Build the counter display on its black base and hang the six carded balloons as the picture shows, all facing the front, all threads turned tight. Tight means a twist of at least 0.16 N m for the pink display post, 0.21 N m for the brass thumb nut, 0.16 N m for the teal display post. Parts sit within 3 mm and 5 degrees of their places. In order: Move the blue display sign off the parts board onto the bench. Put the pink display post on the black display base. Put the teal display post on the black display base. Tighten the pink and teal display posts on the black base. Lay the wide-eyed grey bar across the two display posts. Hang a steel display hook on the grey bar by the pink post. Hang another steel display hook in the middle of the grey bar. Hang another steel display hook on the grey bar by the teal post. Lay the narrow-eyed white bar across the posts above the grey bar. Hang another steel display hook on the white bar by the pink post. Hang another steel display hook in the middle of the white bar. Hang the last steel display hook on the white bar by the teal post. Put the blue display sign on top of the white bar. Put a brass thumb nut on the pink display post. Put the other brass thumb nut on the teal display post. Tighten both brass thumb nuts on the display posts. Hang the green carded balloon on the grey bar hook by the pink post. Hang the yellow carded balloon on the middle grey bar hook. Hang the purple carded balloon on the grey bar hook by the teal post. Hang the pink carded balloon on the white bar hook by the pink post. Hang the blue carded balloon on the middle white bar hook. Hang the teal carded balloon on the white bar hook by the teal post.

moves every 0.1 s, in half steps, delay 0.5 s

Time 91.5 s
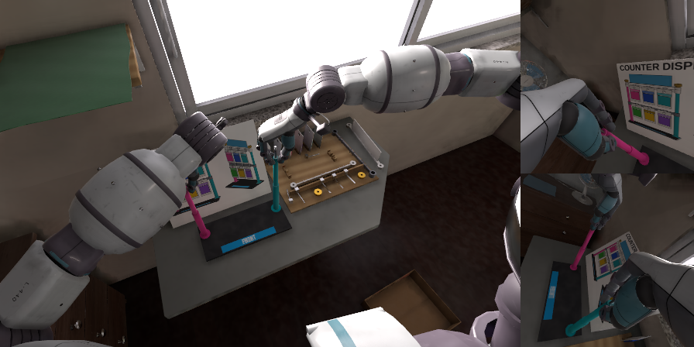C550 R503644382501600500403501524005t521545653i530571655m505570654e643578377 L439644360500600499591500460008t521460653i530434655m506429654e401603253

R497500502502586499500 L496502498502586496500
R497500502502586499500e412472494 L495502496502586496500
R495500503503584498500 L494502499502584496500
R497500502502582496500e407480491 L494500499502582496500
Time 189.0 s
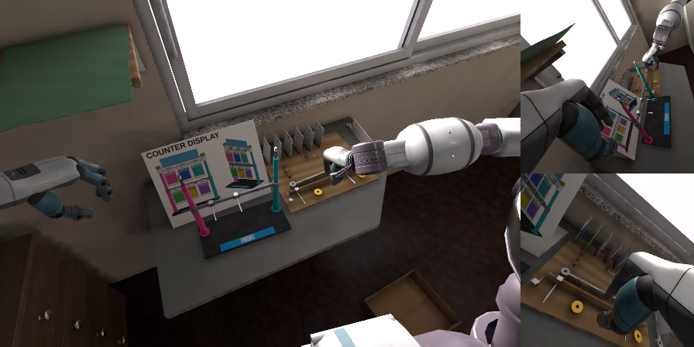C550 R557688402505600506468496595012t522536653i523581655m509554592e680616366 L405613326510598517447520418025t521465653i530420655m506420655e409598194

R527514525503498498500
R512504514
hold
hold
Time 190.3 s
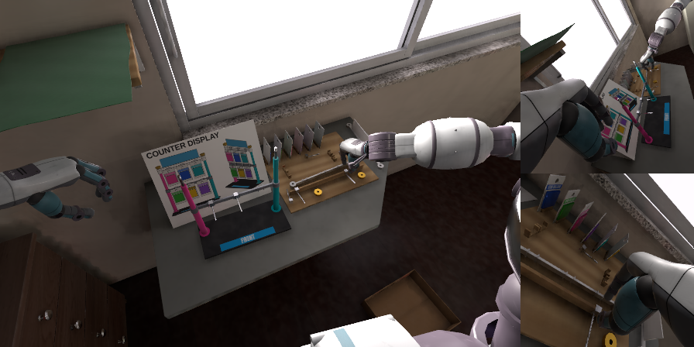C550 R576701422510599508467495594012t522536653i523581655m509554592e688618360 L405613326510598517447520418025t521465653i530420655m506420655e409598194

R501508502t500505500i501493500
Ri501493500
Rt500505500i501493500
Rt500505500i501493500
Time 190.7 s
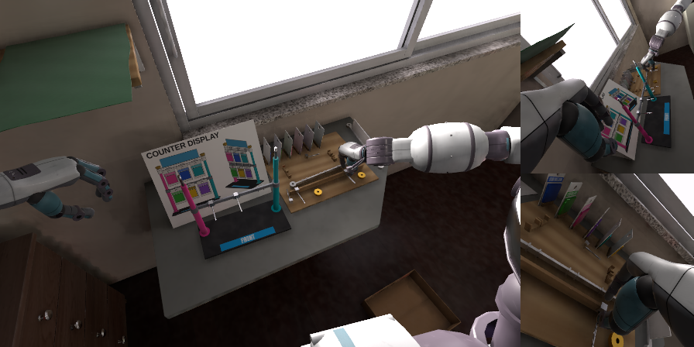C550 R575704422510599508467495594012t521536653i523581655m509554592e687620360 L405613326510598517447520418025t521465653i530420655m506420655e409598194

Rt500505500i501493500
Rt499501500i500497499
Rt500504499i501494498m500500499
Rt500507498i501491497m500499496
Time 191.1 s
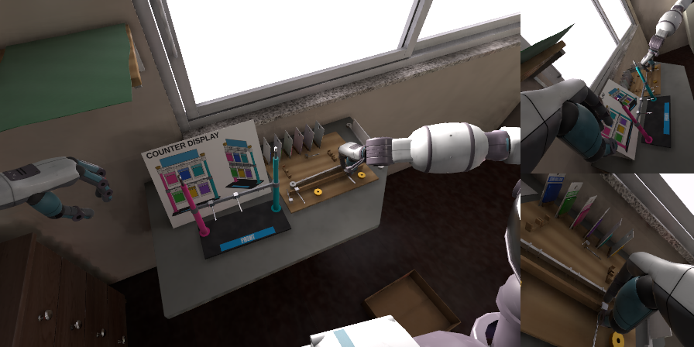C550 R575704422510599508467496594004t522540653i524574655m509554592e687620360 L405613326510598517447520418025t521465653i530420655m506420655e409598194

hold
Rt500508498i501490497m500500496
R503494501m500500496e503488501
R503482501
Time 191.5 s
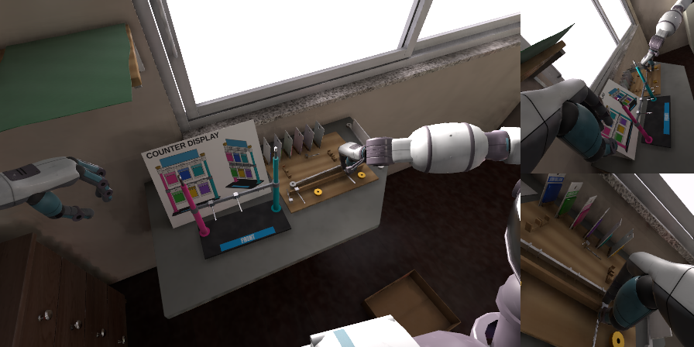C550 R575704422510599508467495594001t522542654i524571656m509554592e687620360 L405613326510598517447520418025t521465653i530420655m506420655e409598194

R501472502m500500496
R500472500
R500480500m500500496
hold
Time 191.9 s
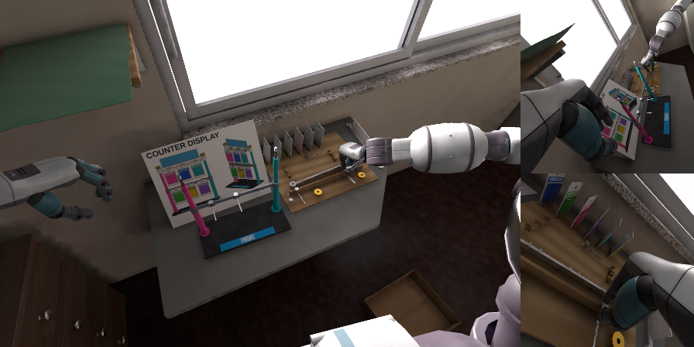C550 R575704422510599508467495594000t522542654i524570656m509554588e687619360 L405613326510598517447520418025t521465653i530420655m506420655e409598194

Rm500501497
hold
R498498497
R489492481
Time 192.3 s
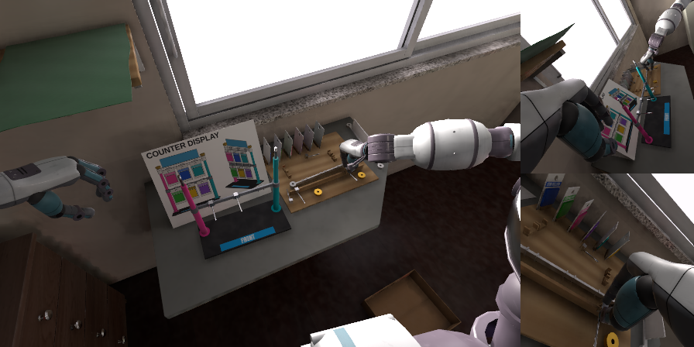C550 R576699422510599508467495594000t521542654i524570656m509554583e688617360 L405613326510598517447520418025t521465653i530420655m506420655e409598194

R479484461
R465474437e485494510
R452468419499502498500e475492517
R442464411e462494523
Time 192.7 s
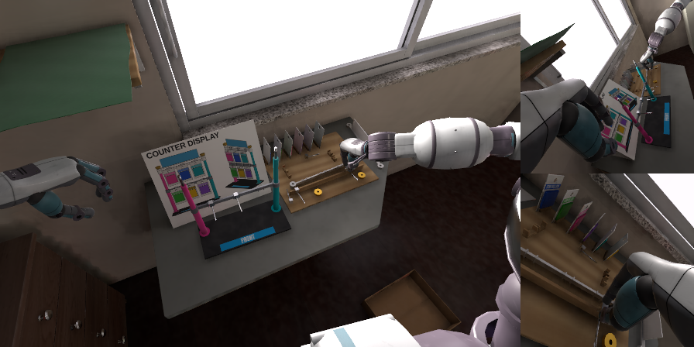C550 R576699422510599508467495594000t521542654i524570656m509555580e688617360 L405613326510598517447520418025t521465653i530420655m506420655e409598194

R436466413e451498528
R433468415497500499500e444498531
R431468419e436498534
R427466421497502499500e425498536
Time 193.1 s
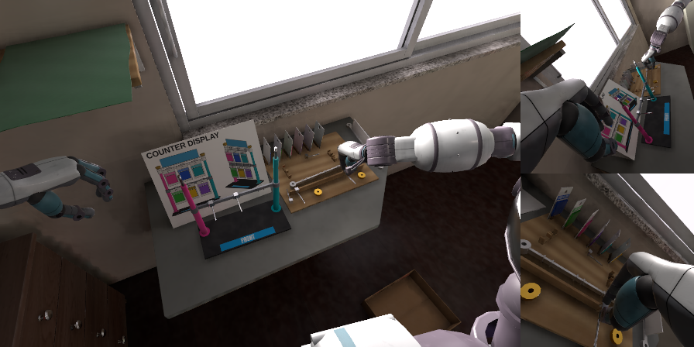C550 R569694411510599509467495594000t521542654i524570656m509555580e686616362 L405613326510598517447520418025t521465653i530420655m506420655e409598194

R424466423t502508498i501491498e414500537
R421466426e405502535
R419468429e397498533
R416468433498500497500e390500531
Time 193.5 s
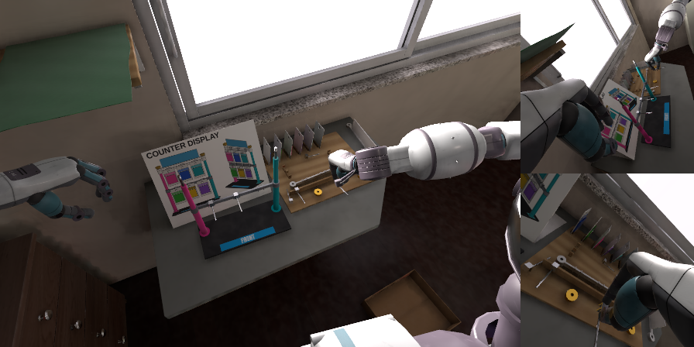C550 R556687393510599508468496595000t521542654i524570656m509555580e675616368 L405613326510598517447520418025t521465653i530420655m506420655e409597194

R413466438e385496527
R409468441499502498500e382498522
R407468447499502498500e380494516
R403468457497502499500e380492508
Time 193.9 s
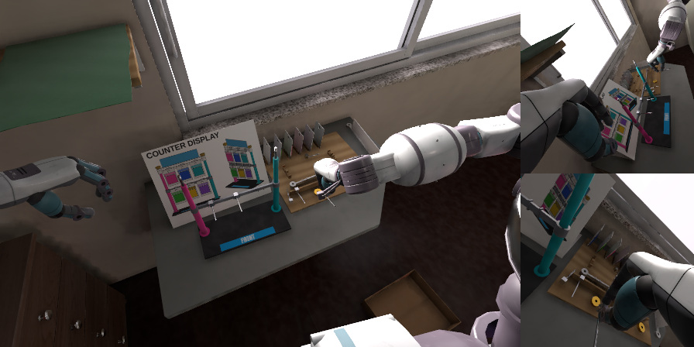C550 R540680378510599507469496595000t521542654i524570656m509555580e657616375 L405613326510598517447520418025t521465653i530420655m506420655e409598194

R398468467e381464506
R397468487e387446501
R399468511500500500500e404450497
R414476544e433474494
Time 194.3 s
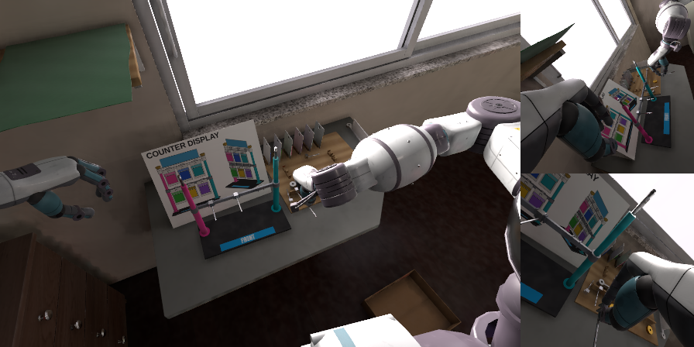C550 R522674365511599506470497595000t522542654i524570656m509555580e633615379 L405613326510598517447520418025t521465653i530420655m506420655e409597194

R432484570498500501500e461486495
R459490576e486494497
R479496562e500496500
R492500539501500502500
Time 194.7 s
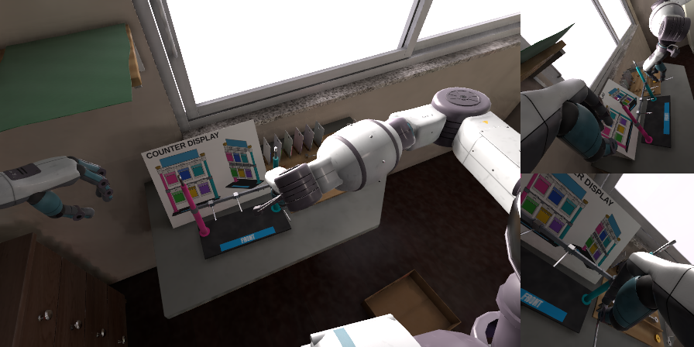C550 R501667362512599505470499595000t522542654i524570656m509555580e610607380 L405613326510598517447520418025t521465653i530420655m506420655e409597194

R499500520
R500500507
hold
hold
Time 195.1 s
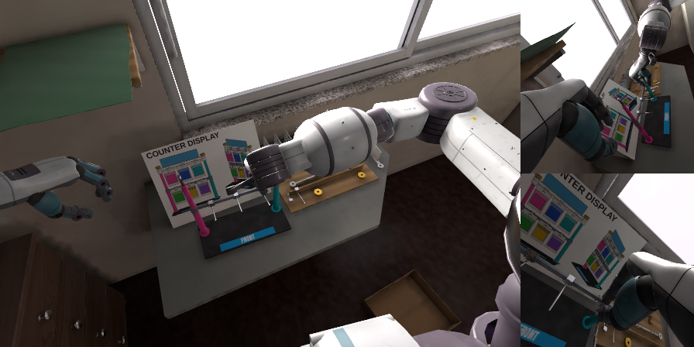C550 R491665375513599504471500596000t522542654i524570656m509555580e604605379 L405613326510598517447520418025t521465653i530420655m506420655e409597194

hold
R501500502501502502500
R501502502502502503500
R498502501503502505500
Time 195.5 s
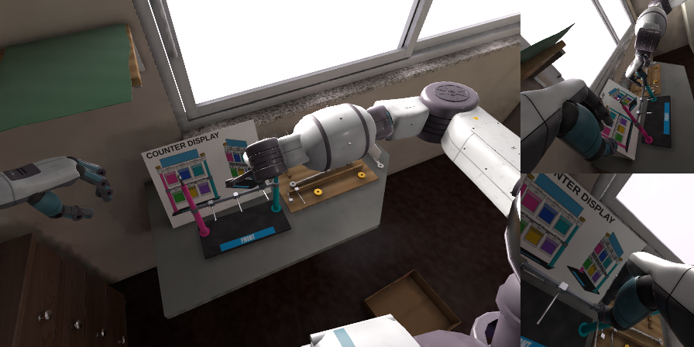C550 R491665378512599504471499596000t522542654i524570656m509555580e605605379 L405613326510598517447520418025t521465653i530420655m506420655e409598194

R498502501503502505500
hold
R501502502501502502500
R500504500
R500506500
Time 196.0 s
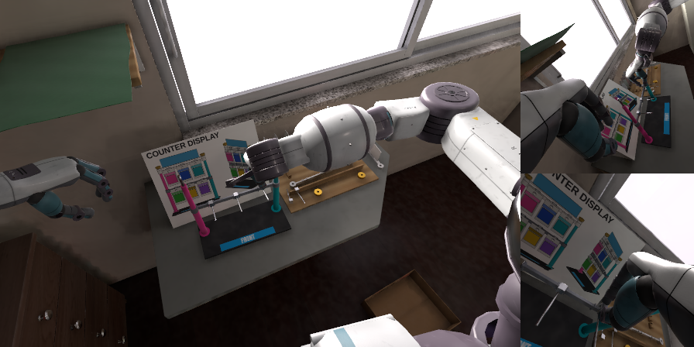C550 R491665378511599505472498596000t522542654i524570656m509555580e606605379 L405613326510598517447520418025t521465653i530420655m506420655e409598194

R499504503
R499502506
R497500507
hold
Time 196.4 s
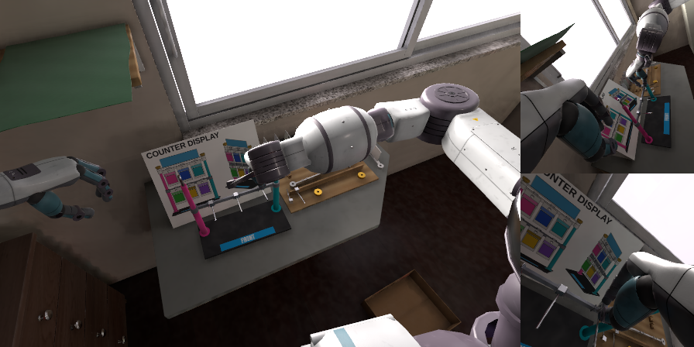C550 R490665378509599506473496596000t522542654i524570656m509555580e606606379 L405613326510598517447520418025t521465653i530420655m506420655e409598194

R499502503
R499506503
R501508502
R500508500
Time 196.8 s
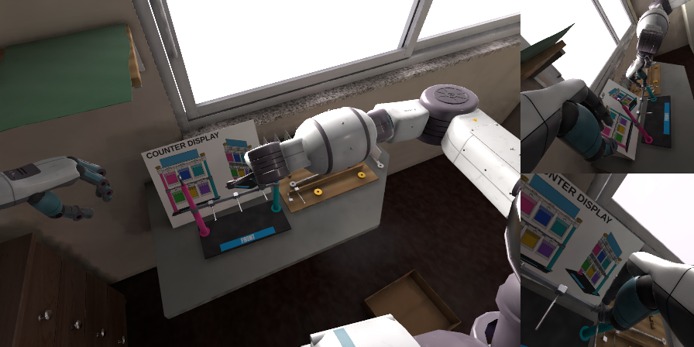C550 R490666379509599507473496596000t522542654i524570656m509555580e606606379 L405613326510598517447520418025t521465653i530420655m506420655e409598194

R500506500
hold
hold
R501506502502500506500
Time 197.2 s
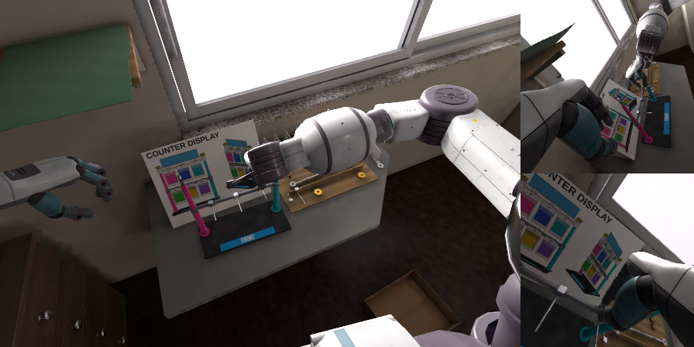C550 R490667379509599506473496596000t521541654i524569656m509555580e606607379 L405613326510598517447520418025t521465653i530420655m506420655e409598194

R503510501502500513500
R503512501
R501510502502500506500t502506498i501494498e507506500
R498508501501500502500t500502499i500498499e500498500
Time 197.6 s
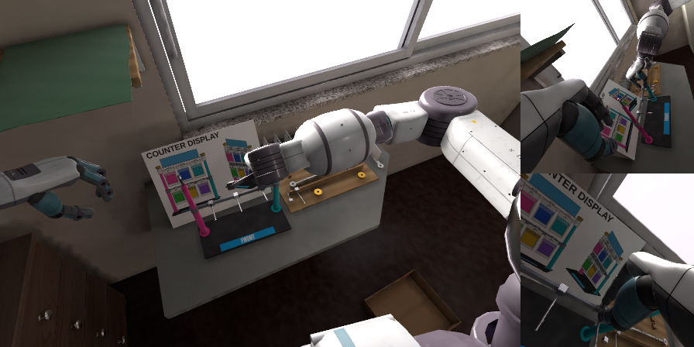C550 R490668379509599506473496596000t521541654i524569656m509555580e606607379 L405613326510598517447520418025t521465653i530420655m506420655e409598194

Rt499500500i500501500
Rt499500500
Rt500499500i500501500
Ri500502500
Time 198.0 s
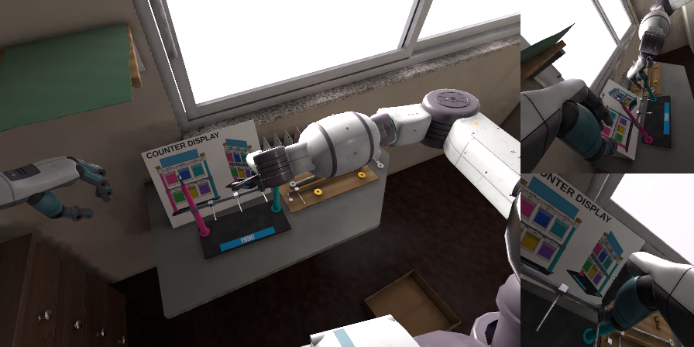C550 R490669379503600507473494596000t522541654i524569656m509555580e609610380 L406613326510598517447520418025t521465653i530420655m506420655e409598194

Rt501497500i500503500
Rt501494500i499508500m500499504
Rt501491499i499510499m500500502
Rt500493499i499508499m500499508
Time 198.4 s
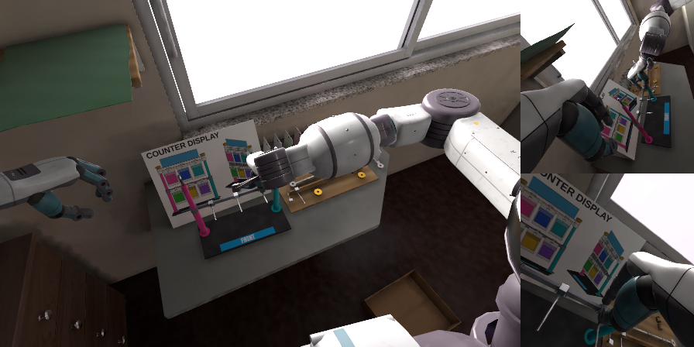C550 R490670379502600508473493596003t521539654i524570656m509555580e609610380 L405613326510598517447520418025t521465653i530420655m506420655e409598194

Rt499497499i499504499m500500506
Rt500501500m500500504
R500498500m500500503
R500482500m500500503
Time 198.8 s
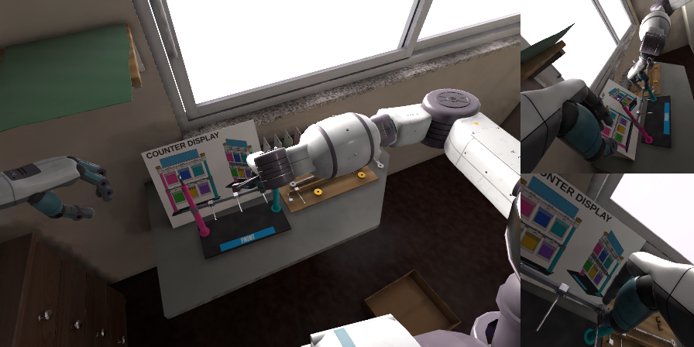C550 R490670379502600508473493596007t521536654i524573656m509555581e609610380 L405613326510598517447520418025t521465653i530420655m506420655e409598194

R501464497t500501500
R502454484t500502500m500500503
R501458473m500501502e496478501
R502472477t500503500e496482501
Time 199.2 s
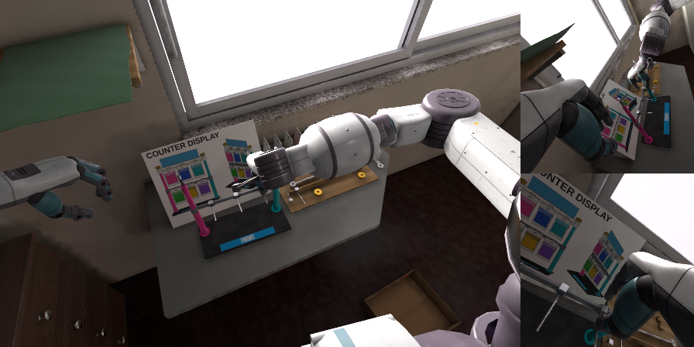C550 R490670379502600508473493596016t522531653i523581655m509554588e609610380 L405613326510598517447520418025t521465653i530420655m506420655e409598194

Re498490501
R499502498
hold
hold
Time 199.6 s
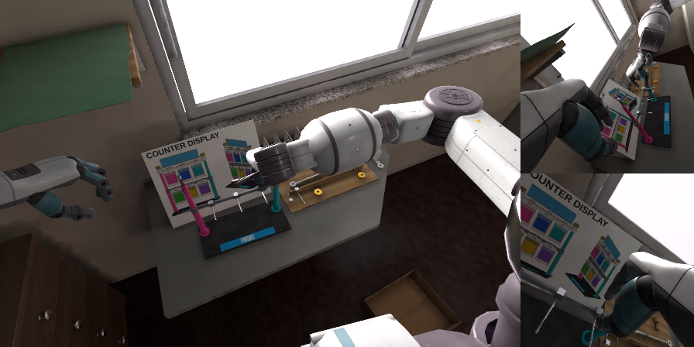C550 R490663377502600508473493596014t522533653i523581655m509554592e609606380 L405613326510598517447520418025t521465653i530420655m506420655e409597194

hold
Rt499499501i500502501m499500502
Rt499489503i500514503m499501515
Rt499471502i502530502m498512538
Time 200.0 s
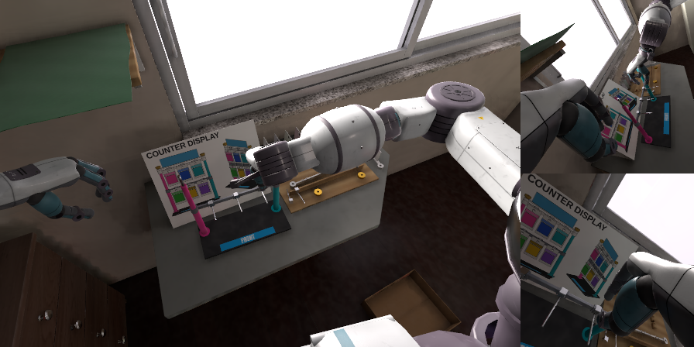C550 R490661375502600508473493596012t522535653i523581655m509555592e608605380 L405613326510598517447520418025t521465653i530420655m506420655e409598194

Rt500459499i505539499m497546555
Rt501464497i506533496m498571545
Rt501476496i505520496m499562522
Rm500530503
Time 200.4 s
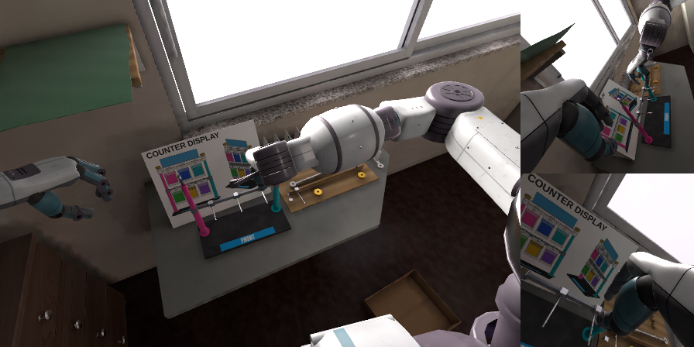C550 R490661375502600508473493596014t521535654i523583655m508555594e608605380 L405613326510598517447520418025t521465653i530420655m506420655e409598194

Rm500512500
Rm500505500
hold
hold
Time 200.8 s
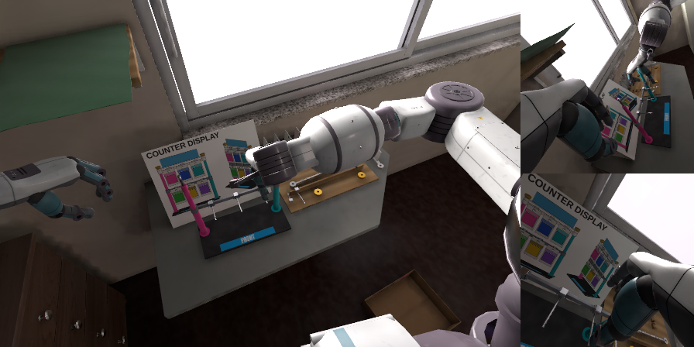C550 R490661375502600508473493596104t521493654i528624655m505609654e608605380 L405613326510598517447520418025t521465653i530420655m506420655e409598194

hold
hold
hold
hold
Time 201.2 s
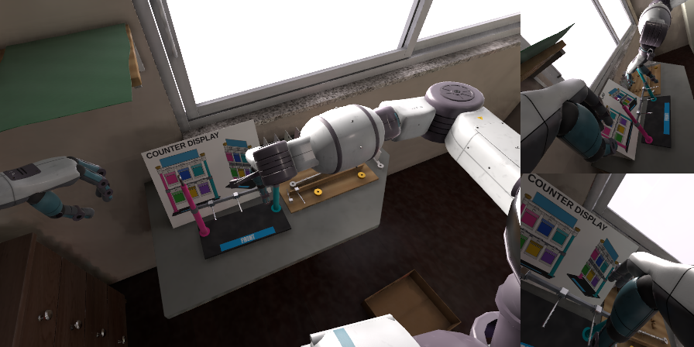C550 R490661375502600508473493596119t522486652i530629653m505630655e608605380 L405613326510598517447520418025t521465653i530420655m506420655e409598194

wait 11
R498478508498498501500t500507501i500493501m500497500
R497452517t500510501i500490501m500494500
R495420528498498501500t500513501i500488501m500491500e508456502
R495404535497496499500t499511500i500490500m500490500e507444500
R499392542497496499500t499511500i500490500m500489500e514440500
R509396545497496499500t500511500i500489500m500489500e522446500
R524404549496494501500t500511500i500489500m500489500e537456501
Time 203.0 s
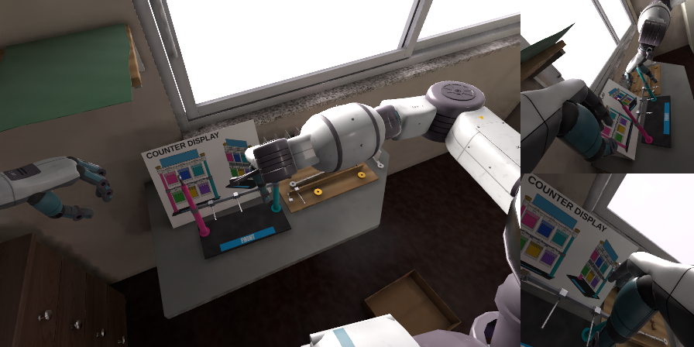C550 R490656377502600507473494596113t522492653i530623654m505628654e609603380 L405613326510598517447520418025t521465653i530420655m506420655e409598194

R540416555497494502500t500511500i500489500m500489500e552466501
R564454558497494502500t500511500i500489500m500489500e579488502
R581494556496494501500t500510500i500489500m500489500e590508502
R590540548496494501500t500509500i500489500m500489500e597532500
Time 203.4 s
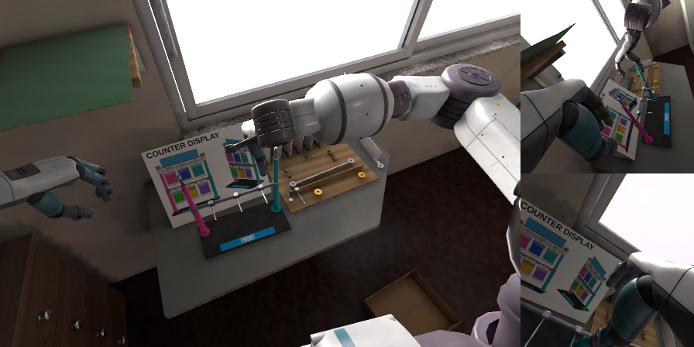C550 R490639383502600505470495595089t521504653i530611654m506616654e610594380 L405613326510598517447520418025t521465653i530420655m506420655e409597194

R585566539496496501500t500508500i500489500m500489500e597546497
R576580533497496499500t500509500i500489500m500489500e585550493
R568588529t500509500i500495500m500489500e574552491
R562592528498498501500t500509500i500495500m500489500e571552488
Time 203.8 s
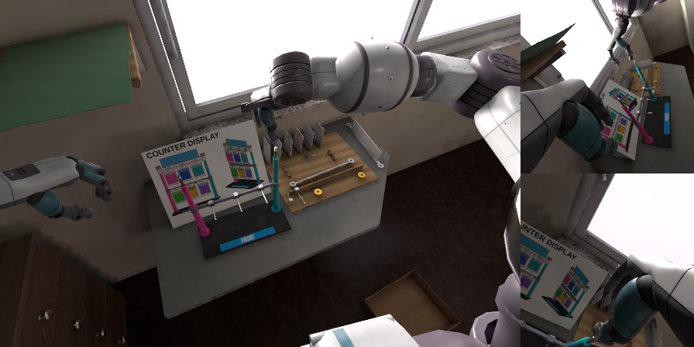C550 R501625395501600502466498594059t521519653i529595655m506601654e626588380 L405613326510598518447520418025t521465653i530420655m506420655e409597194

R560596527498498501500t500503500i500496500m500495500e568552486
R558596529497498499500t500503500m500496500e559550484
R555598528t500500499i500499500m500499500e554552483
R551598529498498501500t500504499i500498499m500498499e550550481
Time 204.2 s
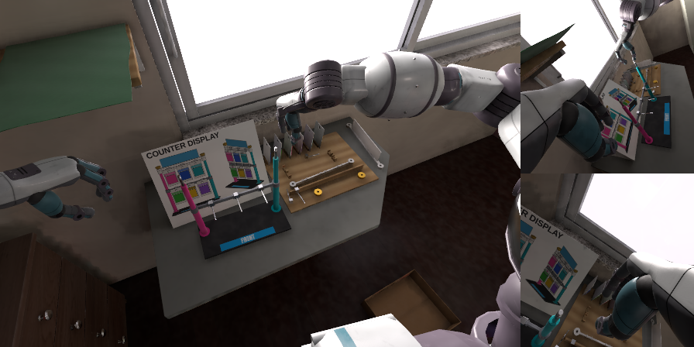C550 R517640403501600501463500593035t521530653i529583655m506587655e643598379 L405613326510598517447520418025t521465653i530420655m506420655e409597194

R548602528500496500500t500502500i501500500m500499500e547550480
R545602530t500501500i500499500e540548480
R543604531498498501500t500503500i500497500m500498500e535546481
R540602534498498501500t500500501i500501500m501500500e527546482
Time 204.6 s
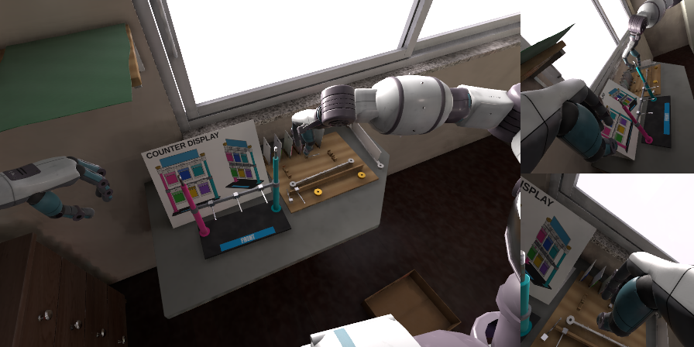C550 R529660409501600499462502592025t521534653i529579655m506580655e656608376 L405613326510598517447520418025t521465653i530420655m506420655e409598194

R537600533t500501500i501500500m500499500e520544484
R528584527t500499500i500502500m500501500e511536488
R520562523500500500500
R511536512
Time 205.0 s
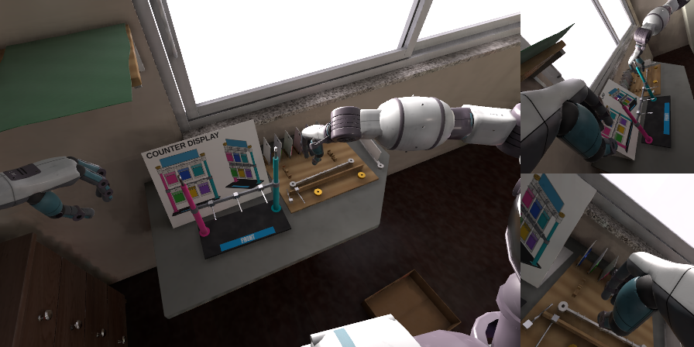C550 R537678414502600498460502592023t522536653i530578654m506579654e662616373 L405613326510598517447520418025t521465653i530420655m506420655e409597194

R506518506
hold
hold
hold
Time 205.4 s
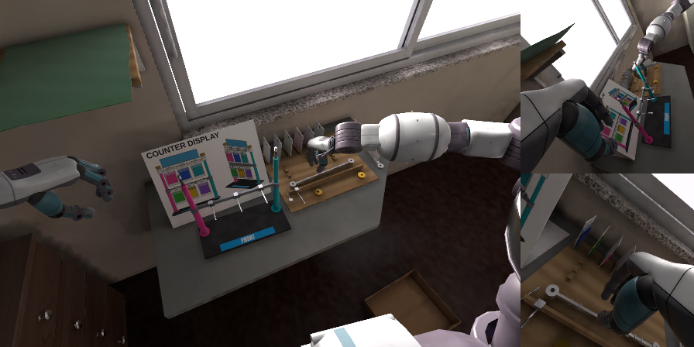C550 R544698421502600497459503591022t522537653i530579654m506579654e667626370 L405613326510598517447520418025t521465653i530420655m506420655e409597194

R498516501500498500500
R498532501
R500538500
R501530502
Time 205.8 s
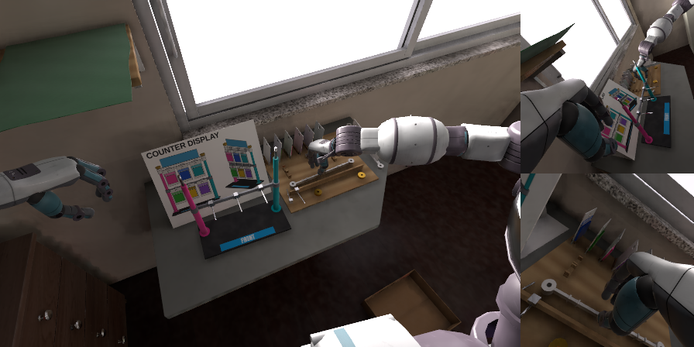C550 R545701422502600497459503591022t521537653i530579654m506579654e667627369 L405613326510598517447520418025t521465653i530420655m506420655e409597194

R502518499
hold
R500500500
hold
Rt500503500i500498500m500497500
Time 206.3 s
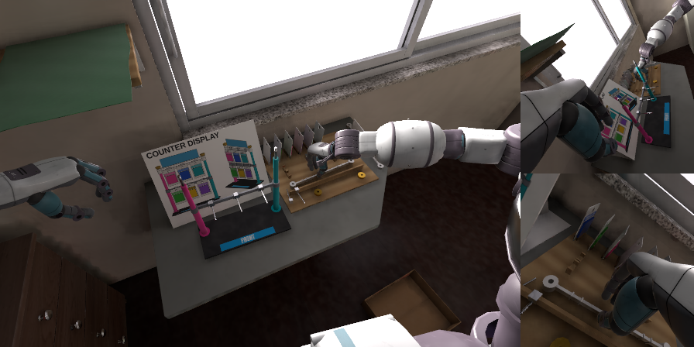C550 R545706422502600497458503591022t521537653i530579654m506579654e667630368 L405613326510598517447520418025t521465653i530420655m506420655e409597194

Rt500504500i500496500m500495500
hold
Rt500504500i500496500m500495500
Ri500496500m500495500
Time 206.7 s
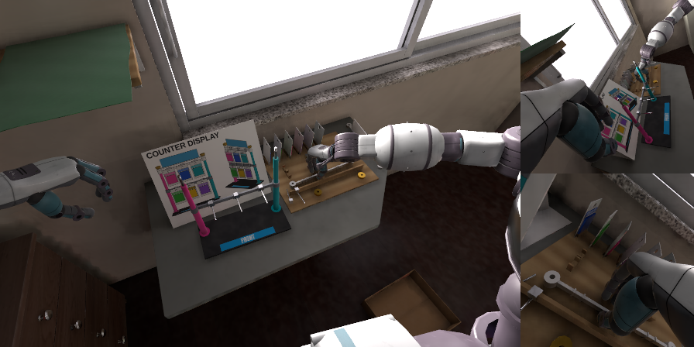C550 R545708422502600497458503591022t521536653i530579654m506579654e667631368 L405613326510598517447520418025t521465653i530420655m506420655e409597194

Rt500503500i500496500m500495500
Rt500503500i500496500m500495500
Rt500504500i500496500m500495500
Ri500496500m500495500
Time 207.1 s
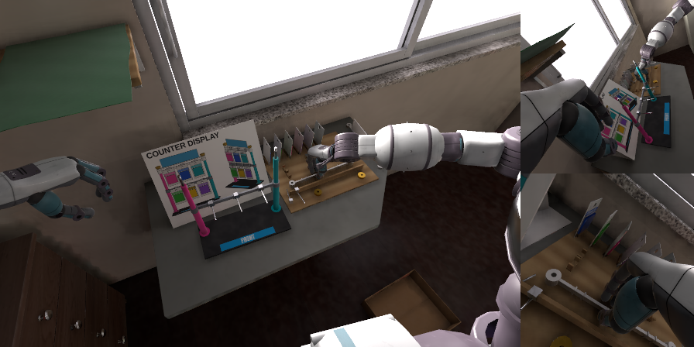C550 R545708422502600497458503591014t522540653i530575654m506574654e667631368 L405613326510598517447520418025t521465653i530420655m506420655e409597194

Rt500499500i500495500m500500499
Rt500501500i500499500m500498499
Rt501510497i500496498m500496498
Rt502520494i500491496m500493498
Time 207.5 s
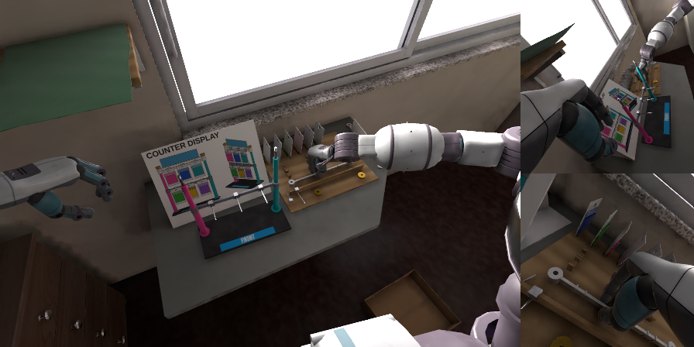C550 R545708422502600497458503591006t522543653i530570654m506569655e667631368 L405613326510598517447520418025t521465653i530420655m506420655e409597194

Rt502525491i500487494m501492496
R500494500
R500482500i499486495m501491496e502484503
R500472500
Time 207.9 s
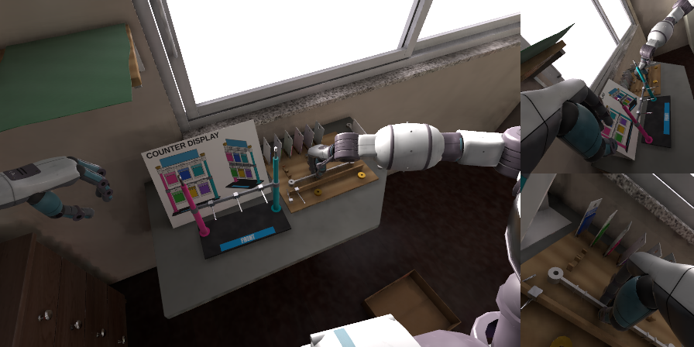C550 R545708422502600497458503591004t522543653i530567654m506567655e667631368 L405613326510598517447520418025t521465653i530420655m506420655e409597194

R500468500
R500476500
hold
hold
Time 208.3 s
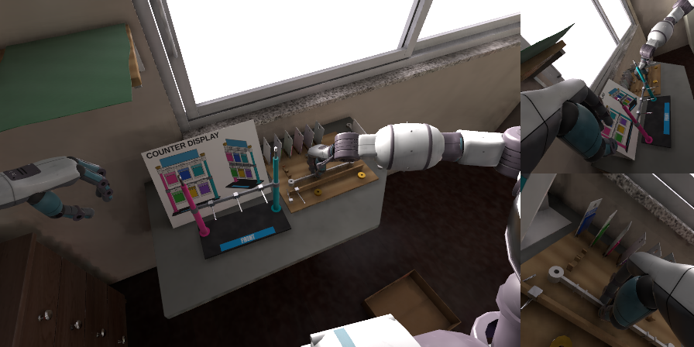C550 R545707422502600497458503591001t522546653i531567654m506567655e667630368 L405613326510598517447520418025t521465653i530420655m506420655e409597194

hold
hold
R486480497
R472456495
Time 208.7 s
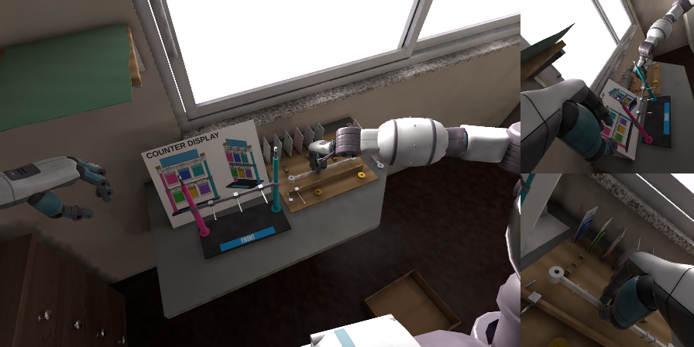C550 R545702422501600497458503591001t522546653i530567655m506567655e667627369 L405613326510598517447520418025t521465653i530420655m506420655e409597194

R454428490e472468519
R445414486e461460524
R436404483500502500500e452456525
R436404480e448456523
R436404476e445456523
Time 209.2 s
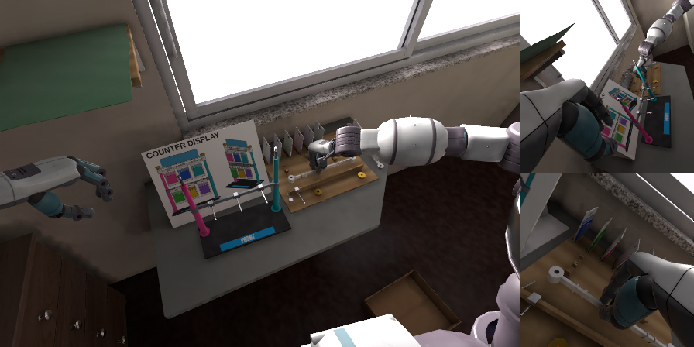C550 R544701422502600497458503591001t522546653i530567655m506567655e667627369 L405613326510598517447520418025t521465653i530420655m506420655e409597194

R436406473e444456521
R435408469502502499500e440456519
R434408467e436456516
R434410463500502500500e435454515
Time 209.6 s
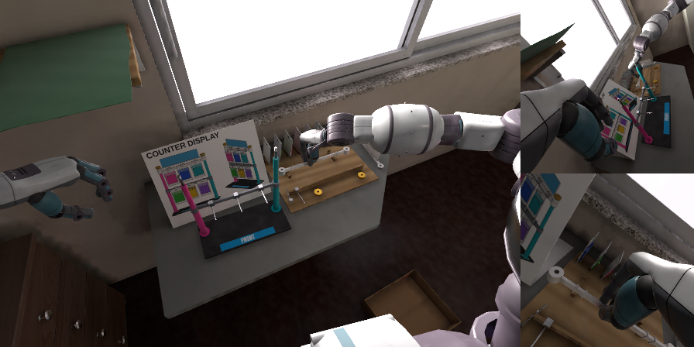C550 R532682418501600497459503591001t522546653i530567655m506567655e657618375 L405613326510598517447520418025t521465653i530420655m506420655e409597194

R433416458500502500500e436454512
R431416455e429452509
R431420452500502500500e430454507
R429424449500502500500e423456504
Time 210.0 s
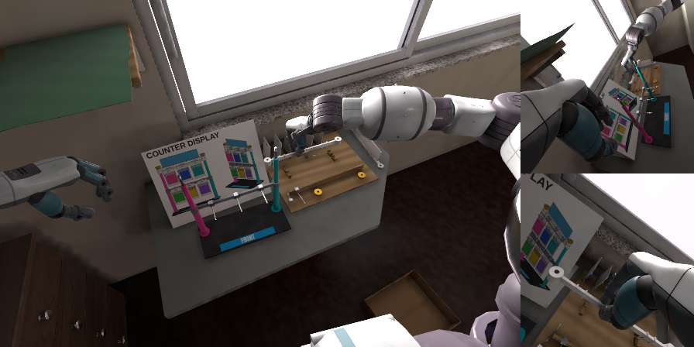C550 R519662413501600498460502592001t522546653i530567655m506567655e645609379 L405613326510598517447520418025t521465653i530420655m506420655e409597194

R428426443503502501500e423458501
R424434438503502501500e418458497
R423442436502504499500e413460493
R421448433e408464489
